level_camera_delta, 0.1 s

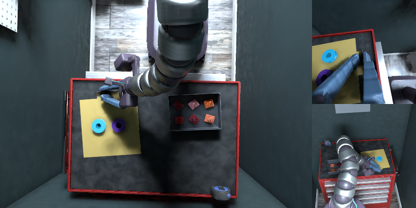R -254 1019 62, -71 71 -4, -5 0 100, 16. Camera 1039, -5 100 1, 100 5 0

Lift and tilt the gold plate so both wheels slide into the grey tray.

R500499502499499504500
